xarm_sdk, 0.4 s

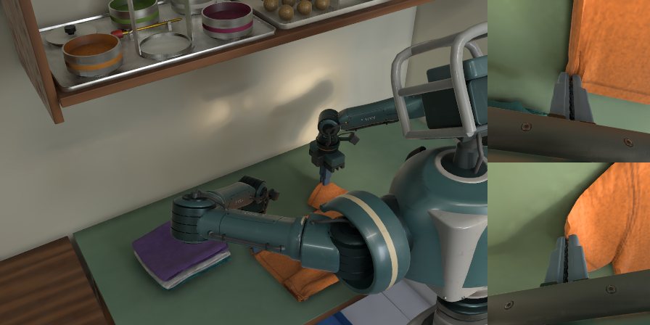R 553 -118 48, 2 0 -100, -100 -1 -2, 2. L 452 196 22, 3 -3 -100, -100 -7 -3, 2. Base. Camera -451 717 1075, 70 -39 -59, -51 -86 -4
right.set_servo_cartesian([553.5, -117.7, 48.0, -178.9, 0.0, -89.4])
right.set_gripper_position(16)
left.set_servo_cartesian([451.5, 196.3, 22.0, -178.2, -1.8, -86.1])
left.set_gripper_position(18)
base.move(0.0, 0.0, 0.0)

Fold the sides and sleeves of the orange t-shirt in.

right.set_servo_cartesian([523.6, -117.7, 83.9, -175.0, -0.1, -89.7])
right.set_gripper_position(0)
left.set_servo_cartesian([444.2, 197.3, 32.5, -173.5, -3.8, -86.1])
left.set_gripper_position(27)
base.move(0.1, 0.0, 0.0)
